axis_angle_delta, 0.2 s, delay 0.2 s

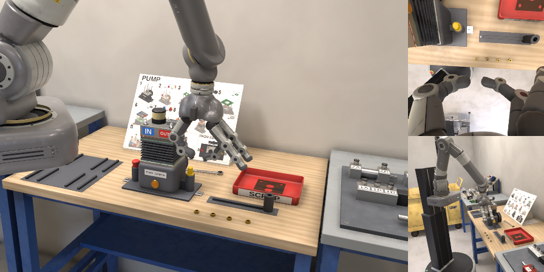R 482 29 944, -1 0 -100, 72 -69 -1, 21, tips 0 -23 158, 30 125 157, 0 21 160, -30 125 157. Base. Camera 46 -879 1354, 42 85 -33, 90 -43 4

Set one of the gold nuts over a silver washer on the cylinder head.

position: 0.0 -0.1 -5.9; rotation: -0.02 -0.02 -1.00 29.0; gripper: 2.1; thumb: 0.0 0.0 0.0; index: 0.0 0.0 0.0; middle: 0.0 0.0 0.0; ring: 0.0 0.1 -0.1
base: 0.0 0.0 0.0
